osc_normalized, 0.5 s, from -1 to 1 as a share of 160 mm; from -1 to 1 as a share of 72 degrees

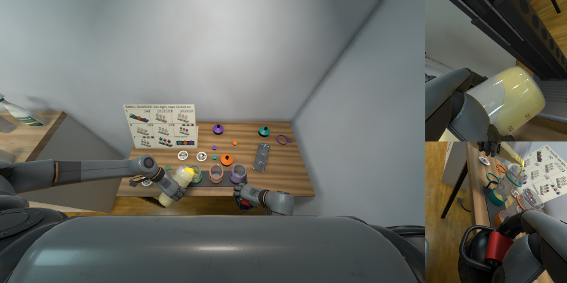R 250 -157 911, 0 0 -100, 57 82 0, 92, tips 16 -13 121, 28 95 124, 6 95 125, -16 86 122. L 282 181 944, 16 -13 -98, 69 72 2, 51, tips 20 -9 122, 27 -81 124, 6 -72 127, -15 -77 120. Base. Head 0 58. Camera 120 0 1657, 53 0 -85, 0 -100 0

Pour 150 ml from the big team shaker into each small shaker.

[0.000, 0.000, 0.000, 0.000, 0.000, 0.000, -0.61, 0.007, 0.001, 0.000, 0.000, 0.000, 0.000, 0.000, 0.000, 0.000, 0.000, 0.000, 0.000, -0.005, 0.006, 0.021, 0.016, 0.023, 0.000, 0.25, 0.000, 0.000, 0.000, 0.000, 0.000, 0.000, 0.000, 0.000, 0.000, 0.000, 0.000, 0.000, 0.000, 0.000, 0.000, 0.000, 0.000]
